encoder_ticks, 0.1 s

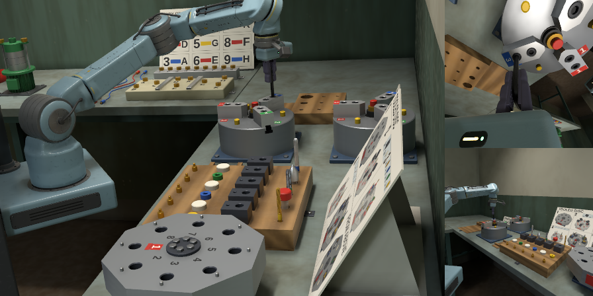R joints -22 70 -94 70 28 124 162, 655 -119 183, 0 0 -100, -97 -23 0, 7. Torso joints 457. Base. Camera -163 -1643 622, 37 86 -35, 90 -42 -9
1803,2841,984,2848,2372,3463,3892,7,457,0,0,2048

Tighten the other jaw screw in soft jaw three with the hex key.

1809,2819,1003,2835,2353,3457,3850,0,457,0,0,2048
